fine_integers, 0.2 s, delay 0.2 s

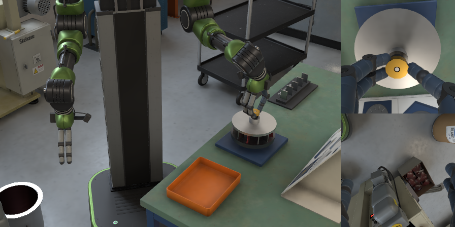R 398 -282 73, 27 -5 -96, 96 -9 27, 126, tips 0 -75 146, 12 74 147, -12 74 147. L 402 362 145, 1 0 -100, -49 87 -1, 23, tips 0 20 145, 12 -19 146, -12 -20 146. Base. Camera 1739 -213 1084, -82 17 -55, 21 98 0
39764,-28224,7327,21543,19619,2444,12610,0,-7486,14558,1152,7366,14673,-1152,7366,14673,40164,36200,14485,-8018,30297,-87,2256,0,2039,14455,1151,-1874,14579,-1151,-1980,14598,0,0,0

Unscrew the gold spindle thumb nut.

39771,-28249,7311,21541,19618,2442,12610,0,-7483,14560,1152,7360,14675,-1151,7360,14675,40181,36129,14491,-9730,29887,54,2975,0,2442,14470,1151,-2151,14574,-1152,-2268,14603,12,-9,-3
